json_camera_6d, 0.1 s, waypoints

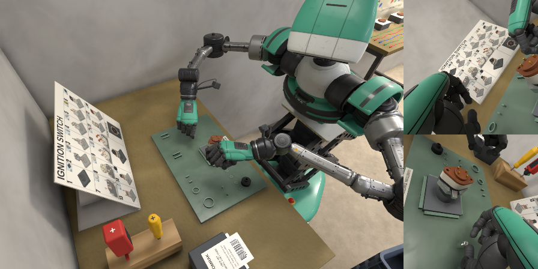R -39 -8 948, -4 66 75, 0 75 -66, 5, tips 18 32 106, 18 62 108, 6 44 74, -10 40 66, -22 39 60. L 34 97 770, -59 66 47, 81 49 33, 3, tips 18 -34 107, 18 -60 108, 6 -43 74, -10 -40 66, -21 -39 60. Base. Camera 745, 0 -67 -74
{"right": {"position": [-0.039, -0.008, 0.948], "rotation": [0.999, 0.027, 0.024, -0.004, 0.753, -0.658], "gripper": 0.005, "thumb": [0.018, 0.032, 0.106], "index": [0.018, 0.062, 0.108], "middle": [0.006, 0.044, 0.074], "ring": [-0.010, 0.040, 0.066], "little": [-0.022, 0.039, 0.060]}, "left": {"position": [0.034, 0.097, 0.770], "rotation": [0.012, -0.570, 0.822, 0.808, 0.490, 0.328], "gripper": 0.003, "thumb": [0.018, -0.034, 0.107], "index": [0.018, -0.060, 0.108], "middle": [0.006, -0.043, 0.074], "ring": [-0.010, -0.040, 0.066], "little": [-0.021, -0.039, 0.060]}, "base": [0.000, 0.000, 0.000]}

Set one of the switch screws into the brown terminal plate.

{"right": {"position": [-0.039, -0.001, 0.955], "rotation": [0.999, 0.027, 0.025, -0.005, 0.758, -0.653], "gripper": 0.005, "thumb": [0.018, 0.032, 0.106], "index": [0.018, 0.062, 0.108], "middle": [0.007, 0.044, 0.074], "ring": [-0.010, 0.040, 0.066], "little": [-0.021, 0.039, 0.059]}, "left": {"position": [0.034, 0.098, 0.770], "rotation": [0.028, -0.570, 0.821, 0.809, 0.496, 0.316], "gripper": 0.003, "thumb": [0.018, -0.033, 0.107], "index": [0.018, -0.059, 0.108], "middle": [0.006, -0.043, 0.074], "ring": [-0.010, -0.040, 0.066], "little": [-0.021, -0.039, 0.059]}, "base": [0.000, 0.000, 0.000]}
